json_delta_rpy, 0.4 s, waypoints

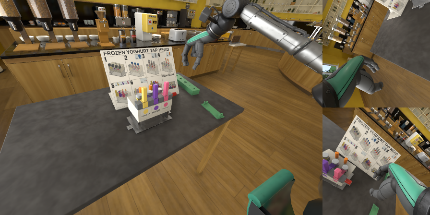R 572 -389 263, 0 4 -100, 99 15 0, 33, tips 15 23 125, 24 71 125, 6 71 125, -10 41 66, -22 39 60. L 395 366 217, 10 24 -96, -95 32 -2, 38, tips 15 -20 124, 24 -73 125, 6 -73 126, -10 -40 66, -21 -39 59. Base. Head -26 30. Camera 150 -39 433, 70 -37 -61, -43 -90 7

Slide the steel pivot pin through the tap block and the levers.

{"right": {"position": {"x": 0.4, "y": -0.2, "z": 37.0}, "rotation": {"roll": 0.1, "pitch": -0.1, "yaw": 0.1}, "thumb": {"thumb_x": 0.2, "thumb_y": 0.1, "thumb_z": 0.0}, "index": {"index_x": 0.2, "index_y": 0.7, "index_z": 0.0}, "middle": {"middle_x": 0.0, "middle_y": 0.1, "middle_z": 0.0}, "ring": {"ring_x": 0.4, "ring_y": 0.0, "ring_z": -0.4}, "little": {"little_x": 0.5, "little_y": -0.2, "little_z": -0.1}}, "left": {"position": {"x": -0.1, "y": 0.5, "z": -0.7}, "thumb": {"thumb_x": 0.2, "thumb_y": 0.7, "thumb_z": 0.0}, "index": {"index_x": 0.0, "index_y": -0.1, "index_z": 0.0}, "middle": {"middle_x": 0.9, "middle_y": 0.2, "middle_z": 0.0}, "ring": {"ring_x": -0.1, "ring_y": -0.2, "ring_z": -0.2}, "little": {"little_x": -0.4, "little_y": 0.0, "little_z": -0.6}}, "base": {"forward": 0.2, "left": 0.4, "turn_left": 0.0}}
